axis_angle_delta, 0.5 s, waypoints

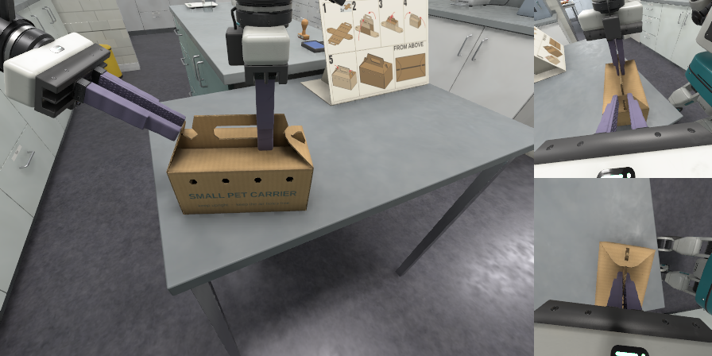R 471 -33 113, 0 0 -100, -100 5 0, 4. L 479 109 145, -5 -81 -58, -100 6 0, 21. Base. Head -5 44. Camera 152 -7 336, 72 -6 -69, -9 -100 0

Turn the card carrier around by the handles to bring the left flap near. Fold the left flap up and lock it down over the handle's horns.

right position: 0.0 0.0 -0.1; gripper: 0.0
left position: 0.0 -1.8 -1.2; rotation: -0.79 0.56 -0.25 0.1
base: 0.0 0.0 0.0
head: -0.1 -0.1
